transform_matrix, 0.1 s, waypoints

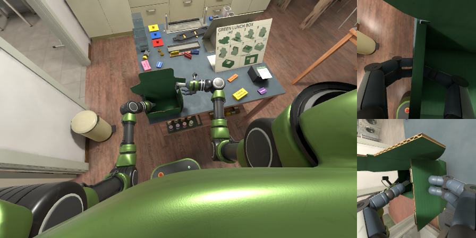R 572 -144 145, 41 66 -63, -3 -68 -73, 43, tips 0 -30 129, 12 30 131, -12 30 131. L 593 79 12, 52 -1 -85, -4 -100 -2, 4, tips 0 9 126, 12 -11 129, -12 -11 128. Base. Camera 88 -16 821, 40 -10 -91, -26 -97 0
right matrix: 0.911 -0.033 0.410 0.572 -0.320 -0.684 0.655 -0.144 0.259 -0.728 -0.634 0.145; gripper: 0.043; thumb: 0.000 -0.030 0.129; index: 0.012 0.030 0.131; middle: -0.012 0.030 0.131
left matrix: 0.853 -0.042 0.521 0.593 -0.044 -0.999 -0.009 0.079 0.520 -0.015 -0.854 0.012; gripper: 0.004; thumb: 0.000 0.009 0.126; index: 0.012 -0.011 0.129; middle: -0.012 -0.011 0.128
base: 0.000 0.000 0.000

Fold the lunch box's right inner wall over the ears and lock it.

right matrix: 0.902 -0.034 0.431 0.575 -0.339 -0.674 0.657 -0.092 0.268 -0.738 -0.619 0.135; gripper: 0.044; index: 0.012 0.030 0.130
left matrix: 0.847 -0.045 0.530 0.594 -0.045 -0.999 -0.011 0.080 0.530 -0.014 -0.848 0.004; gripper: 0.000; thumb: 0.000 -0.005 0.115; index: 0.012 0.003 0.121; middle: -0.012 -0.002 0.122
base: 0.001 0.000 0.000
